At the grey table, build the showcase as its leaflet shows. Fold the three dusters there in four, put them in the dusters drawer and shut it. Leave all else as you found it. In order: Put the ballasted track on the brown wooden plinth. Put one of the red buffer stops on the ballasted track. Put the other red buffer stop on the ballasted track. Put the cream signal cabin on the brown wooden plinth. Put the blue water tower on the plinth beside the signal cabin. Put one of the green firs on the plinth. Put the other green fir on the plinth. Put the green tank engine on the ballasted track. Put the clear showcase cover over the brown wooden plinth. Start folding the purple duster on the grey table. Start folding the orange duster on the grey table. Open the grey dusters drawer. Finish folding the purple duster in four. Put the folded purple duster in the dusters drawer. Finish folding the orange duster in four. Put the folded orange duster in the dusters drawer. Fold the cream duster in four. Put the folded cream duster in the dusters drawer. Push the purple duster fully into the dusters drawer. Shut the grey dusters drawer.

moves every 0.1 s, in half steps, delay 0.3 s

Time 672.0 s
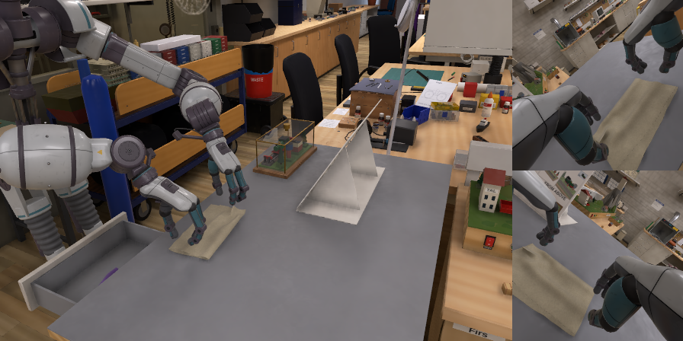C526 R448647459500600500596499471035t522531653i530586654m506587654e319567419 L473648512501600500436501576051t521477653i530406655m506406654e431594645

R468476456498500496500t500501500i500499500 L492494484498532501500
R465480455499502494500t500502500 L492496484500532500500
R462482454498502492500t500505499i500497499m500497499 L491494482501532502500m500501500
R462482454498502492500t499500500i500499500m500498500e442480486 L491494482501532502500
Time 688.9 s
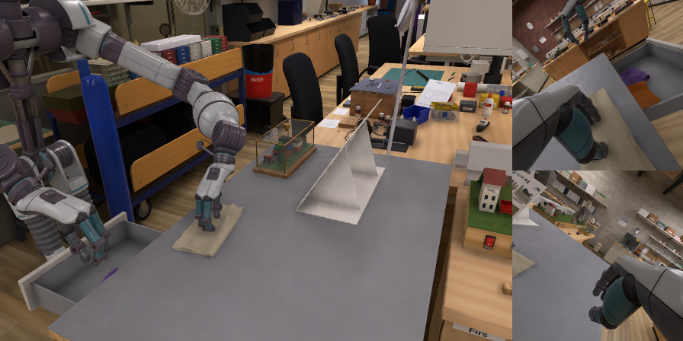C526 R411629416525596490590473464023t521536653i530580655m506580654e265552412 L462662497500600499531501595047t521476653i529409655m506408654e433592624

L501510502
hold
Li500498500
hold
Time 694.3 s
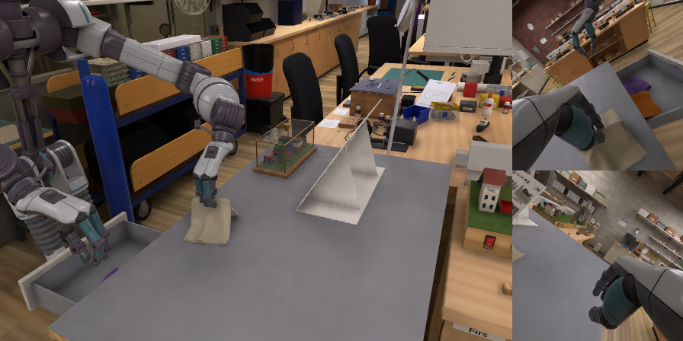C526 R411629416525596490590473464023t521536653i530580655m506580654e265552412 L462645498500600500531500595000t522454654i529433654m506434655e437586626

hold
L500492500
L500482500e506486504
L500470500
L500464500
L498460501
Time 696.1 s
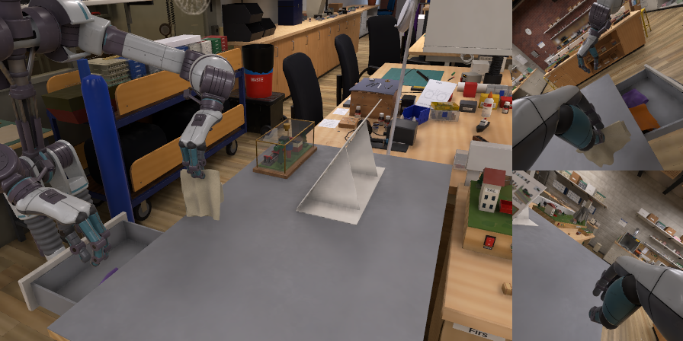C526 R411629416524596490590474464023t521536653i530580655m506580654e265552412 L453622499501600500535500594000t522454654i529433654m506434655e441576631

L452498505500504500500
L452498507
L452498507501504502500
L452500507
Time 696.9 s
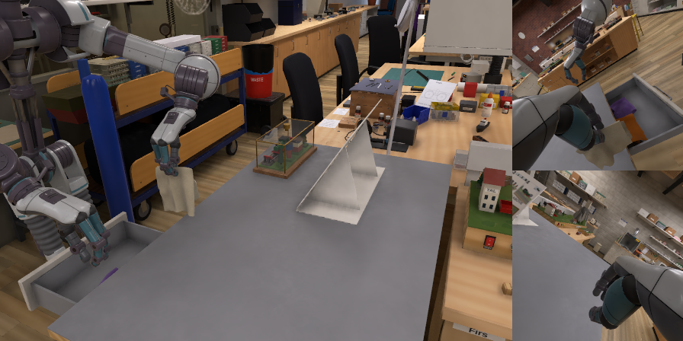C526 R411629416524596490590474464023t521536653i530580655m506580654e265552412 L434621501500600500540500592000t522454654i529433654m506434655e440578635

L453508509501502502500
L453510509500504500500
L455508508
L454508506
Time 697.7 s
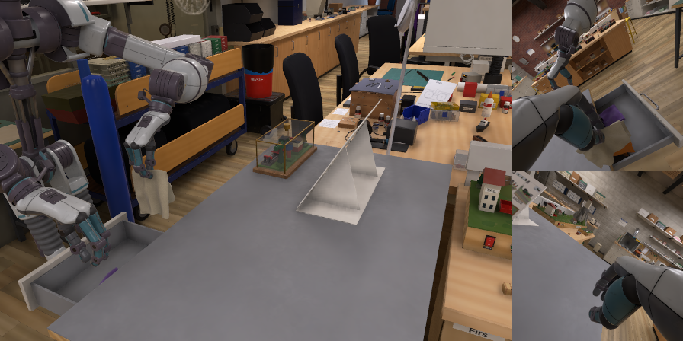C526 R411629416524596490590474464023t521536653i530580655m506580654e265552412 L414624505500600500543500590000t522454654i529433654m506434655e438581638

L459516506
L461522507e494510505
L461526507e494512505
L466528507
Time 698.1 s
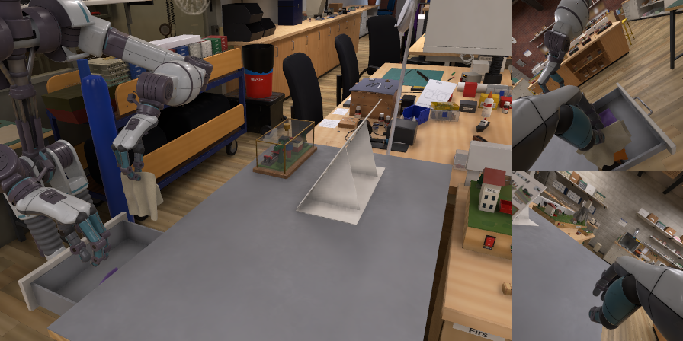C526 R411629416524596490590474464023t521536653i530580655m506580654e265552412 L406627506500600500544500590000t522454654i529433654m506434655e437584638

L468528507
L478522504
L484516503
L490510503
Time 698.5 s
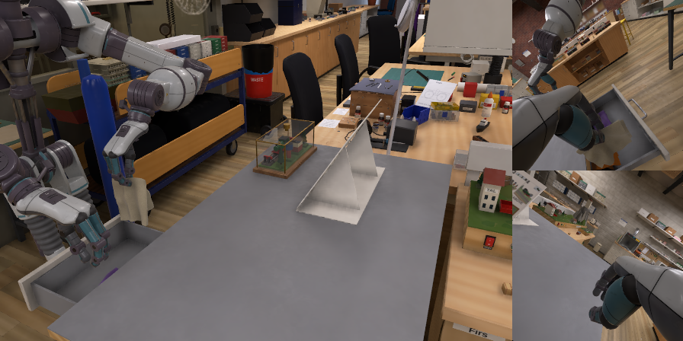C526 R411629416524596490590474464023t521536653i530580655m506580654e265552412 L399632507500600500544500590000t522454654i529433654m506434655e435587639

hold
hold
hold
hold
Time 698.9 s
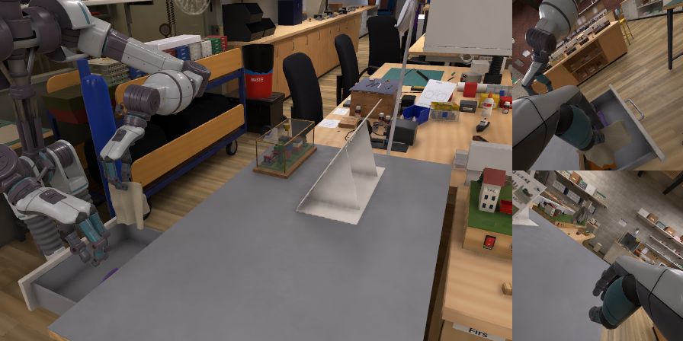C526 R411629416524596490590474464023t521536653i530580655m506580654e265552412 L397635508500600500545500590000t522454654i529433654m506434655e435588640

hold
L502498499
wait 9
L497504499
L497510499
L496518497
L496522495
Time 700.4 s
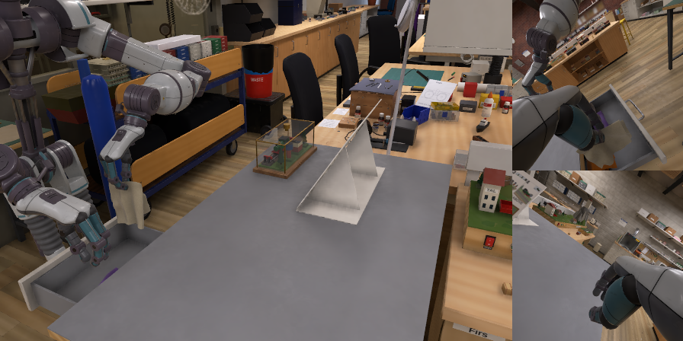C526 R411629416524596490590474464023t521536653i530580655m506580654e265552412 L397635508500600500545500590000t522454654i529433654m506434655e435588639

L493526495
L493528495
L493530495
L493530495
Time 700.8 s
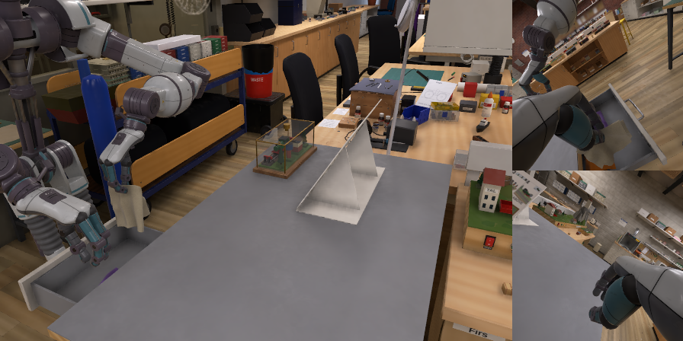C526 R411629416524596490590474464023t521536653i530580655m506580654e265552412 L396638507500600500545500590000t522454654i529433654m506434655e433591639

L496528495
L496528497
L497528499
L497530499
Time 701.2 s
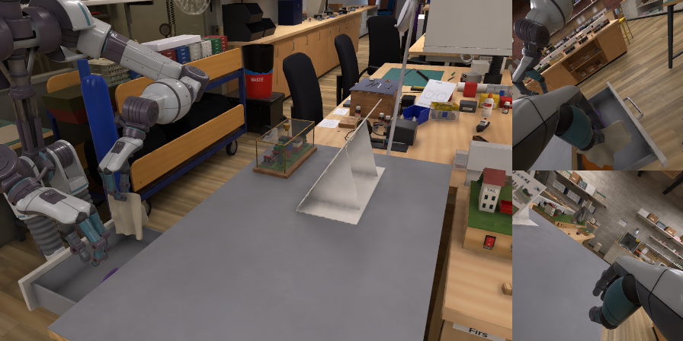C526 R411629416524596490590474464023t521536653i530580655m506580654e265552412 L394644506500600500545500590000t522454654i529433654m506434655e432594638

L500530500
L500530500
L500530500
L499530498
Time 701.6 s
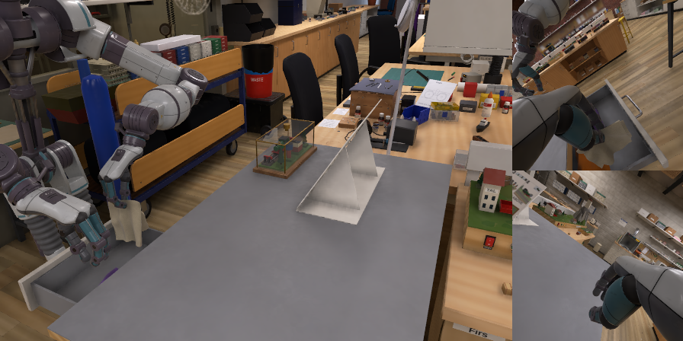C526 R411629416524596490590474464023t521536653i530580655m506580654e265552412 L394650506500600500545500590000t522454654i529433654m506434655e430597638

L498528496
L497526495
L496526491503500496500
L494528487505500496500e500504478
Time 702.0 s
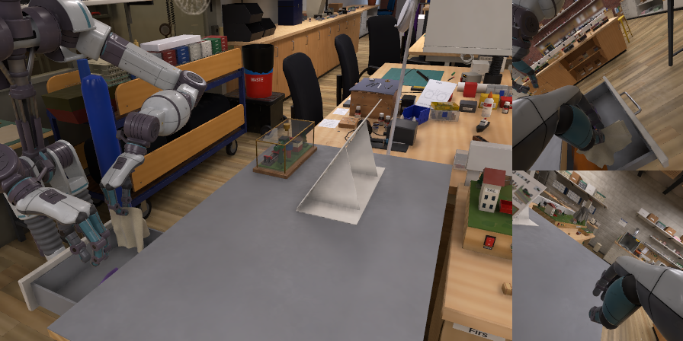C526 R411629416524596490590474464023t521536653i530580655m506580654e265552412 L394657505500600500545500589000t522454654i529433654m506434655e429599638

L493526486505500497500
L493524486505500497500
L492522484
L491522482504500498500
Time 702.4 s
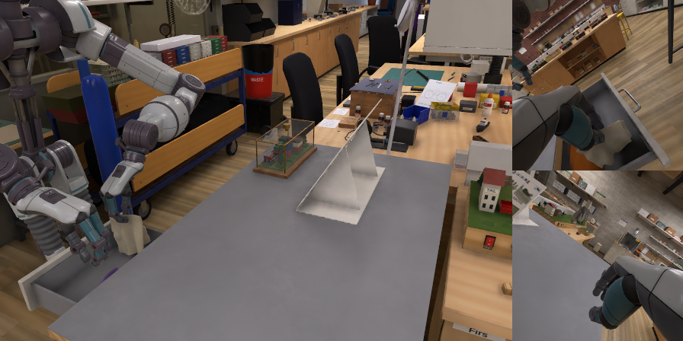C526 R411629416524596490590474464023t521536653i530580655m506580654e265552412 L393663503502600503545496589000t522454654i529433654m506434655e428601634

L491522482
L491520480504500498500
L489520481
L489520481504500498500
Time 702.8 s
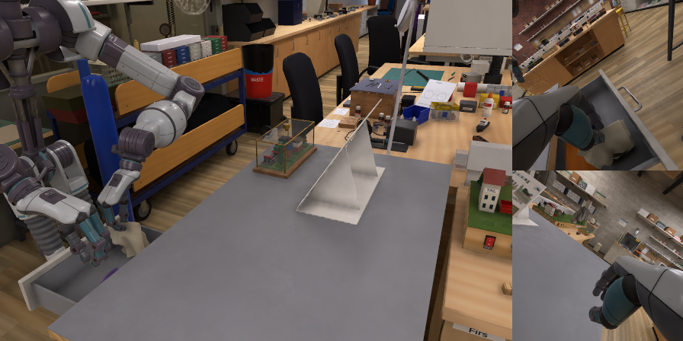C526 R411629416524596490590474464023t521536653i530580655m506580654e265552412 L391667500503600506545494589000t522454654i529433654m506435655e427603629

L491520480
L491516482502500499500
L493514486501500497500
L495510489
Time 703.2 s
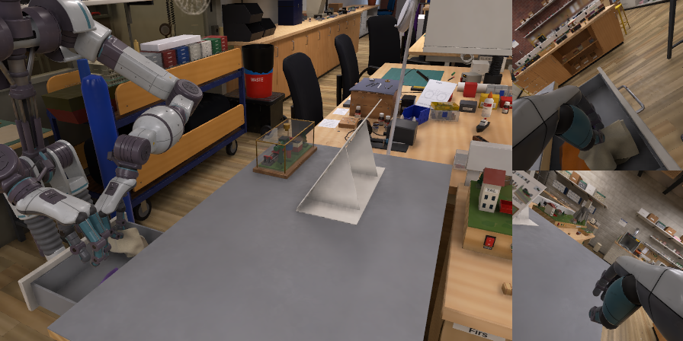C526 R411629416524596490590474464023t521536653i530580655m506580654e265552412 L389671496504600508545491589000t522454654i529433654m506435655e426605623

hold
hold
L498500501
hold
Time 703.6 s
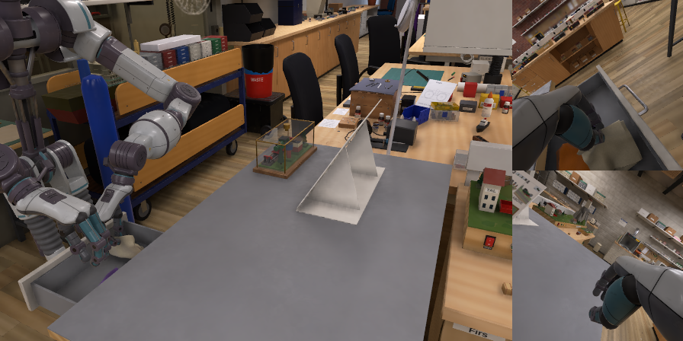C526 R411629416524596490590474464023t521536653i530580655m506580654e265552412 L388674493505599509544490589000t522454654i529433654m506435655e425606620

hold
hold
L500502496502500499500
L497506495
L495510489502500499500
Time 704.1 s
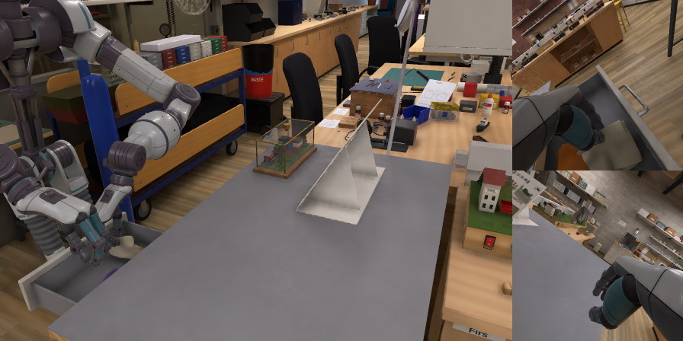C526 R411629416524596490590474464023t521536653i530580655m506580654e265552412 L388674494505600509544490589000t522454654i529433654m506435655e425606620

L494514487503500501500
L492516484504500498500
L492516484504500498500
L492518484504500498500
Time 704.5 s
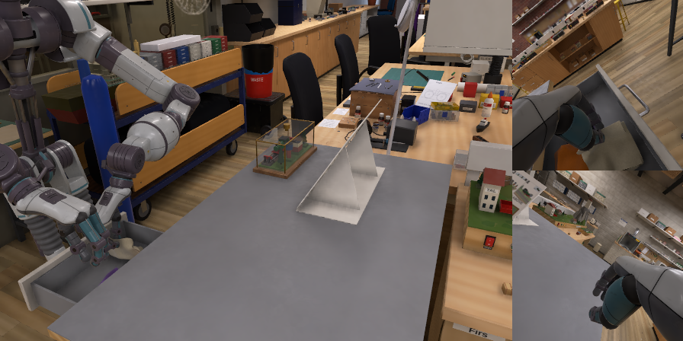C526 R411629416524596490590474464023t521536653i530580655m506580654e265552412 L387676492505599510544489589000t522454654i529433654m506435655e424607617

L494516483504500498500
L492518484
L492516484502500499500
L490518485502500499500
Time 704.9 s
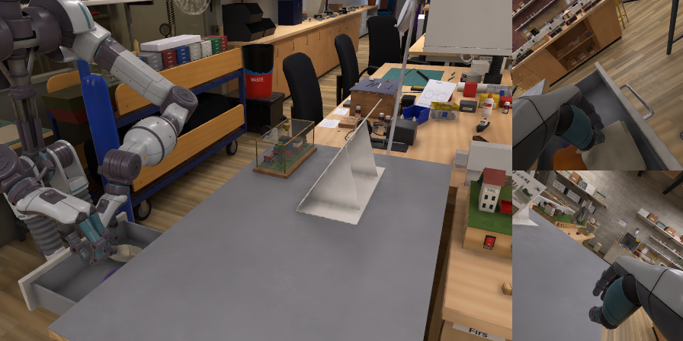C526 R411629416524596490590474464023t521536653i530580655m506580654e265552412 L386679489506599513544486588000t522454654i529433654m506435655e422608612

L493518486
L493520486502500499500
L493520486
L494520487502500499500
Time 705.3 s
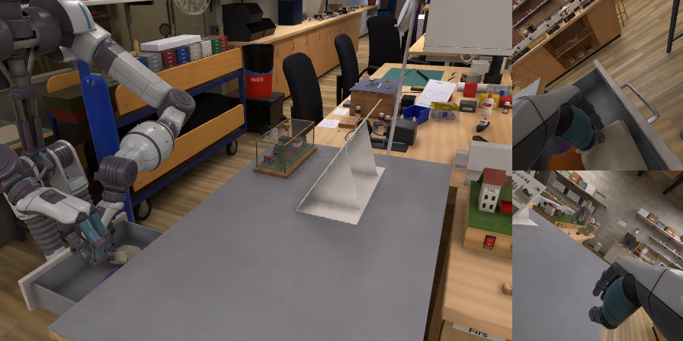C526 R411629416524596490590474464023t521536653i530580655m506580654e265552412 L384683485507599514544484588000t522454654i529433654m506435655e420610608

L493518490
L494514492
L497510495
L499506498
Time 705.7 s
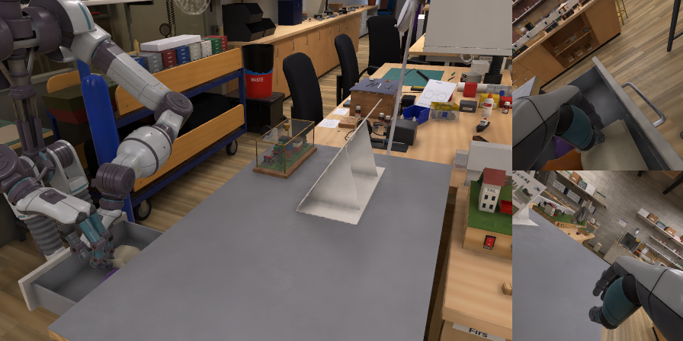C526 R411629416524596490590474464023t521536653i530580655m506580654e265552412 L383687483507599516544483588000t522454654i529433654m506435655e418611604

hold
L500500500502500499500
hold
hold
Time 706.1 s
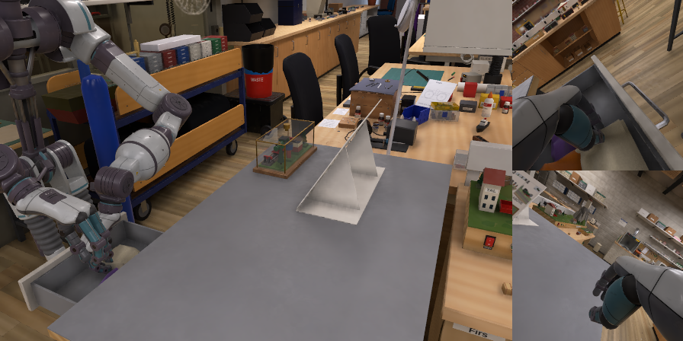C526 R411629416524596490590474464023t521536653i530580655m506580654e265552412 L382688482507599516544483588000t522454654i529433654m506435655e418612604

hold
Li500513495
L501502502t501481494i500510497m500506497
L502502504t500493497i500501499m500498498
L502504504t500498499i500499500m500498499
L502502504t500502499i500495500m500494500
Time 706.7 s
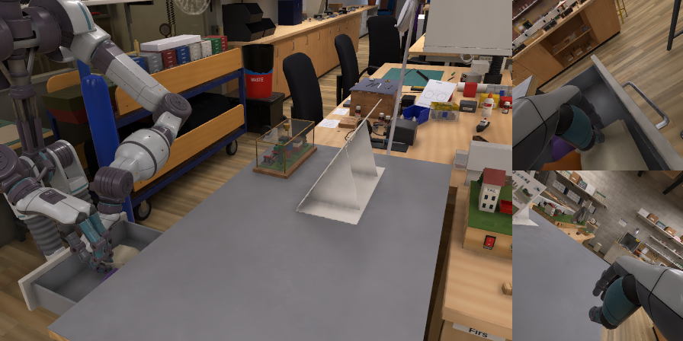C526 R411629416524596490590474464023t521536653i530580655m506580654e265552412 L382688482507598516544482588000t522454654i530433654m506435655e418612603

L503500505t499501500i500498500m500497500
Lt499504500i500495500m500494500
L501498502t500502500i500498500m500498500
L500494500t500504500i500496500m500496500
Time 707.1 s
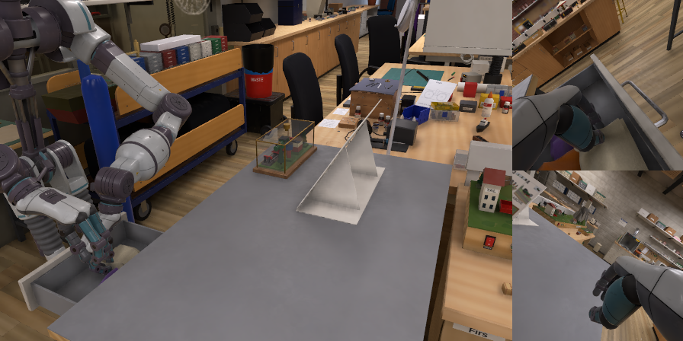C526 R411629416524596490590474464023t521536653i530580655m506580654e265552412 L383689483507598516544482588005t522455653i530429655m506429654e418612604

L500490500t500501500i500499500m500499500
L500484500t500504500i500496500m500496500
L500478500t500501500i500499500m500499500
L501466502t500505500i500496500m500496500e514482502
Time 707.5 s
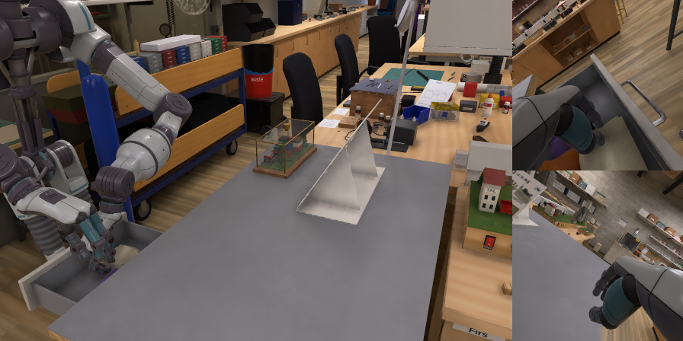C526 R411629416524596490590474464023t521536653i530580655m506580654e265552412 L383688483507598516544482588011t521458653i530426655m506426654e418611605

L502456504t500501500i500499500m500499500e520478504
L503442507t500505500i500496500m500496500
L506434513t500501500i500499500m500499500
L510428517500500500500t500504500i500496500m500496500
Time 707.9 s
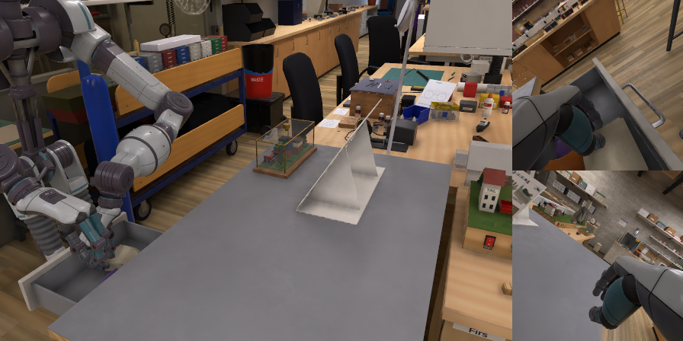C526 R411629416525596490590474464023t521536653i530580655m506580654e265552412 L383682484508598516544482588018t521461653i530423655m506423654e421608605

L512432521t500506500i500493500m500494500
L508456516t500510500i500490500m500490500
Lt501511500i500489500m500489500
Lt501509500i500492500m500492500
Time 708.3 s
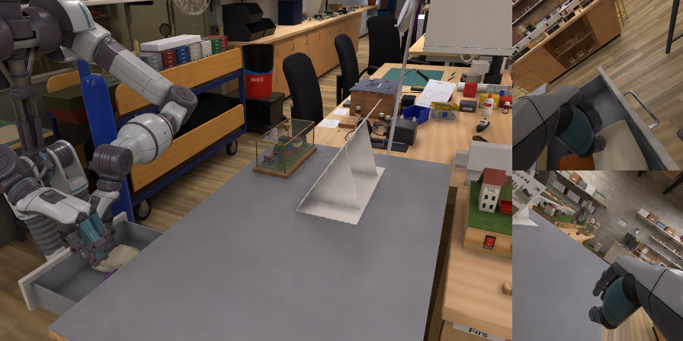C526 R411629416525596490590473464023t521536653i530580655m506580654e265552412 L385669486508598516544482588024t521464653i530420655m506420654e425603608

hold
Lt500502500
hold
R493500503
